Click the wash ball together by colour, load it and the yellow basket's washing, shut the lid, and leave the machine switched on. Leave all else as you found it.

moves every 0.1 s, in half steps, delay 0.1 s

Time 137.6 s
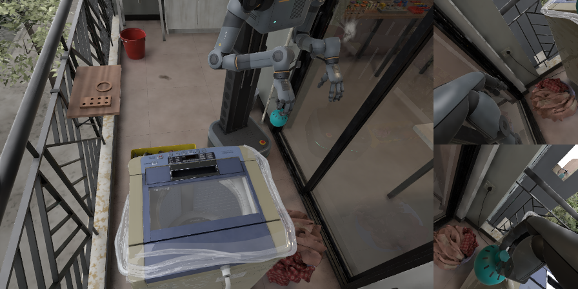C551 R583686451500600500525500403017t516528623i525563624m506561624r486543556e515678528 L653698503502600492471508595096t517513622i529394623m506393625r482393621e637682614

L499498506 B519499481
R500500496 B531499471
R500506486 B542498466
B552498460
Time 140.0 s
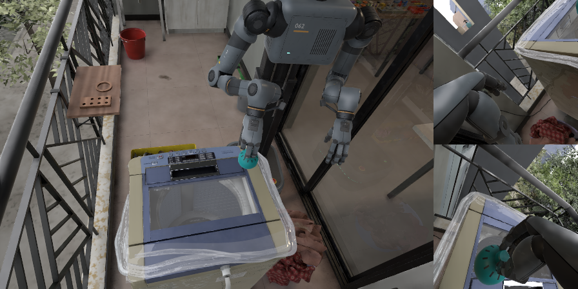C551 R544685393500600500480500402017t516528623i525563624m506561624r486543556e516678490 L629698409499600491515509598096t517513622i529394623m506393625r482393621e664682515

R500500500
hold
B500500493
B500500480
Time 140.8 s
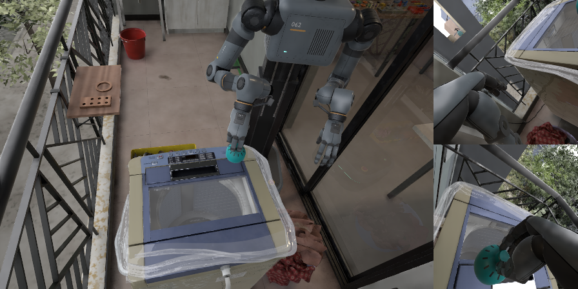C551 R525685403500600500466500406017t516528623i525563624m506561624r486543556e513678503 L613698406497600492530509595096t517513622i529394623m506393625r482393621e662682506

B499500429
B499500430
B499500435
B499500445
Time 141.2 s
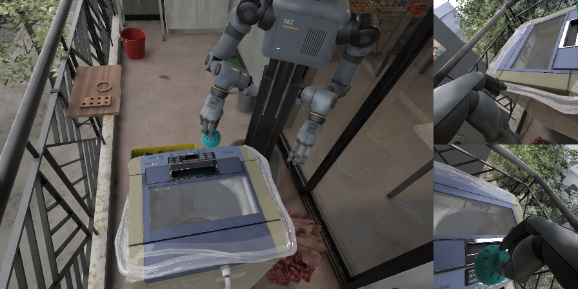C551 R505685419500600500449500414017t516528623i525563624m506561624r486543556e511678517 L591698406496600492547509588096t517513622i529394623m506393625r482393621e659682495

B499500457
L504500501 B499500471
B499500487
R504498496 L504500498 B499500492
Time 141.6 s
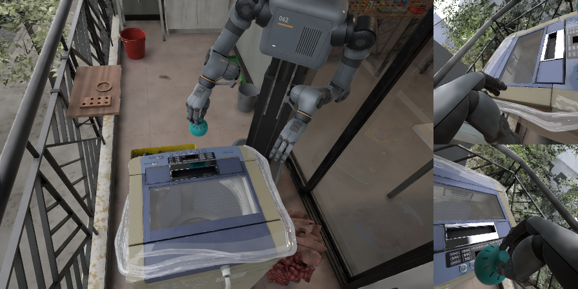C551 R494685431500600500439500421017t516528623i525563624m506561624r486543556e512678531 L578698408495600493557509582096t517513622i529394623m506393625r482393621e656682487

B499500483
R500500500 L500500500 B500500465
B500500449
R496500506 B499500438
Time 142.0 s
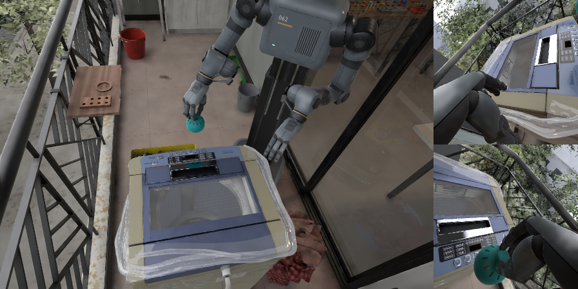C551 R487685440500600500432500427017t516528623i525563624m506561624r486543556e514678538 L569698410494600493564509576096t517513622i529394623m506393625r482393621e653682483

L496500502 B498500432
B499500430
R502496502 B499500431
B499500436
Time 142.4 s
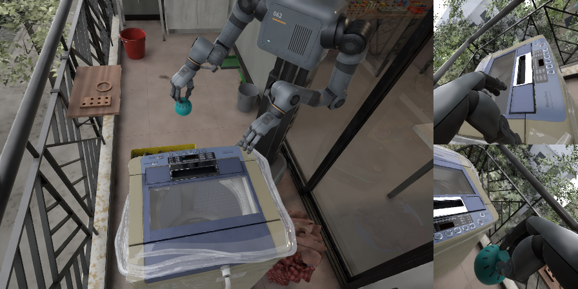C551 R473685466500600500418500442017t516528623i525563624m506561624r486543556e520678556 L547698419493600495579509561096t517513622i529394623m506393625r482393621e644682472

L500500500 B499500445
B499500457
R501498498 B499500471
L504500499 B499500487
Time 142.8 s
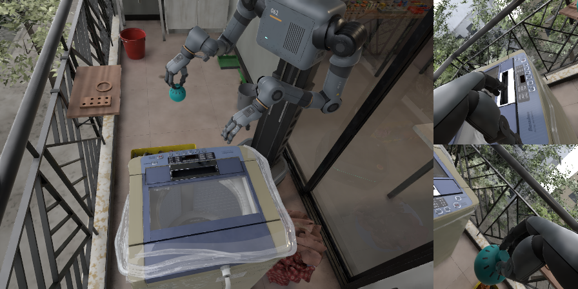C551 R467685485500600500411500454017t516528623i525563624m506561624r486543556e526678567 L533698428492600496586509550096t517513622i529394623m506393625r482393621e638682467

R503498495 L505500496 B500500492
B500500483
R500500500 L500500500 B499500466
B499500450
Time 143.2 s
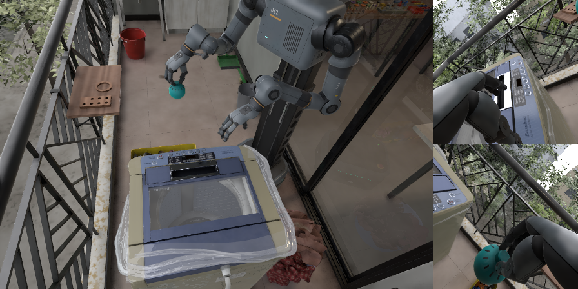C551 R466685491500600500409500459017t516528623i525563624m506561624r486543556e529678571 L529698431492600496589509545096t517513622i529394623m506393625r482393621e635682465

L498498505 B499500438
R500498504 L497498503 B499500432
R501498502 B499500430
B499500431
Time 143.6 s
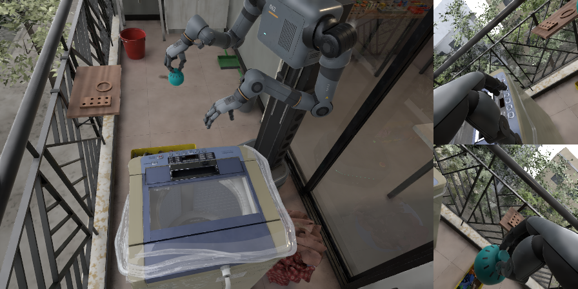C551 R463685519500600500402500478017t516528623i525563624m506561624r486543556e541678584 L513698448491600498596509526096t517513622i529394623m506393625r482393621e624682459

B499500435
B499500441
B499500453
B499500467
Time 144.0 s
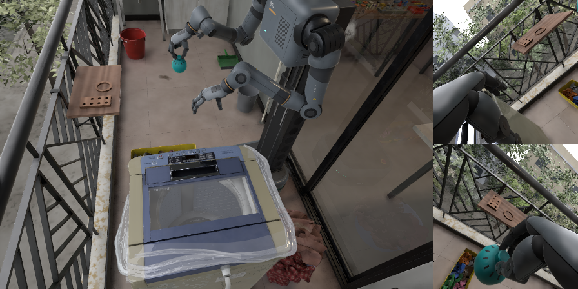C551 R466685544500600500400500496017t516528623i525563624m506561624r486543556e554678594 L502698464491600499599509509096t517513622i529394623m506393625r482393621e613682456

R500498497 L503500497 B499500483
R500498494
R500498494
Rt503519494i499491498m500490496
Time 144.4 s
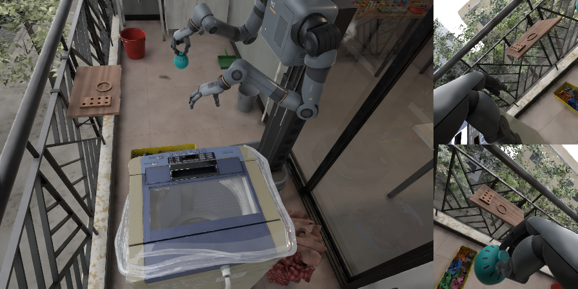C551 R467685547500600500400500499017t516528623i525563624m506561624r486543556e556678595 L501698467491600500599509506096t517513622i529394623m506393625r482393621e612682456

R500500500
hold
hold
hold
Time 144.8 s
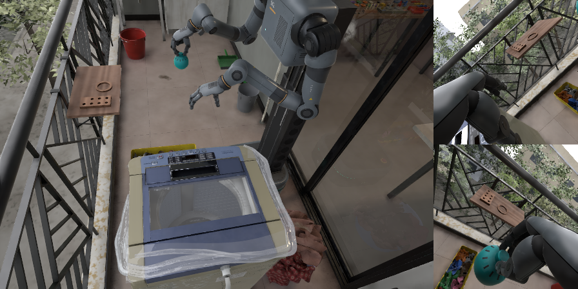C551 R467685547500600500400500499017t517529623i525563625m506561624r486543556e556678595 L501698467491600500599509506096t517513622i529394623m506393625r482393621e612682456

B504500496
B516500484
B531499468
R490504502 B545498455
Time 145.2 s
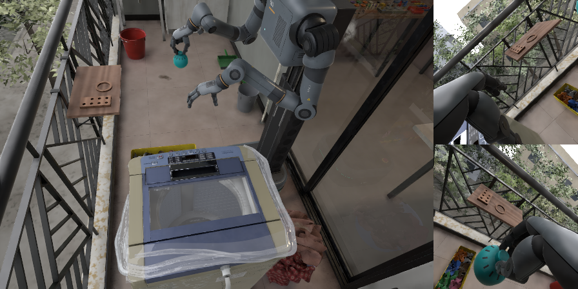C551 R465684550499600500400499502017t517529623i525563625m506561624r486543556e555678595 L496697469490600500599510503096t517513622i529394623m506393625r482393621e608682455

L486506501 B552498450
L490504502 B552498450
B546498455
B534499466
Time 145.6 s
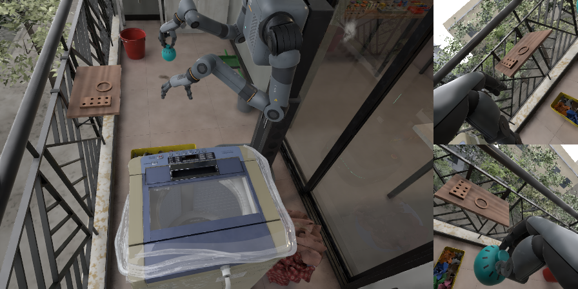C551 R445686568501600500402501519017t517529623i525563625m506561624r486543556e544678597 L463698483492600501599508486096t517513622i529394623m506393625r482393621e570682450

B519500482
R509494496 L509496496
Rt501519494
hold
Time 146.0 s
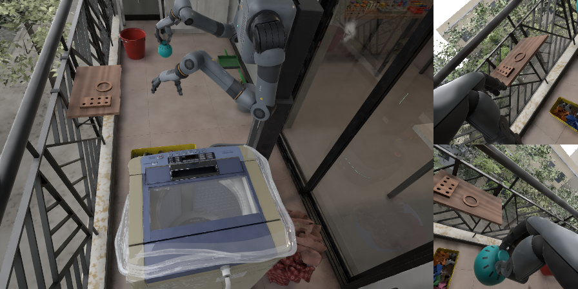C551 R443685572500600500402500522017t517529623i525563625m506561624r486543556e541678598 L458698486492600502598509483096t517513622i529394623m506393625r482393621e563682450

hold
hold
B500500500
hold
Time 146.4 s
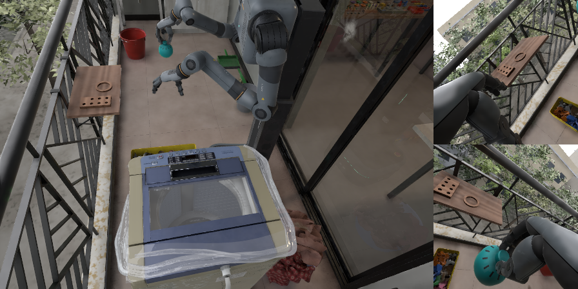C551 R443685572500600500402500522017t516529623i525563625m506561624r486543556e541678598 L458698486491600502598509483096t517513622i529394623m506393625r482393621e564682449

hold
hold
hold
hold
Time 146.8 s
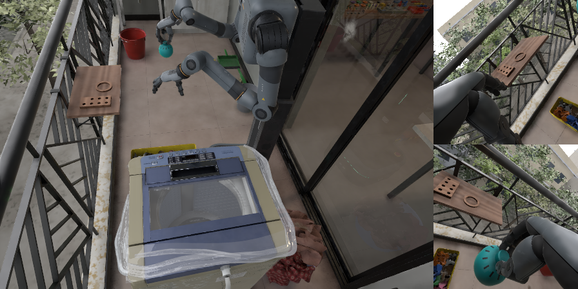C551 R444685571500600500402500521017t516529623i525563625m506561624r486543556e541678598 L459698486491600502598509483096t517513622i529394623m506393625r482393621e564682449

E504500
E521500
E547500
E578500
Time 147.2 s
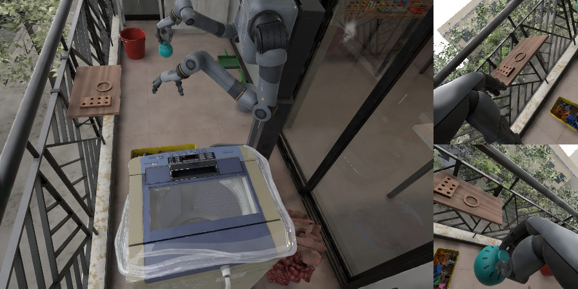C551 R444685571500600500402500521017t516529623i525563625m506561624r486543556e541678598 L458698486491600502598509483096t517513622i529394623m506393625r482393621e564682449

E608500
E633499
E650499
E658499
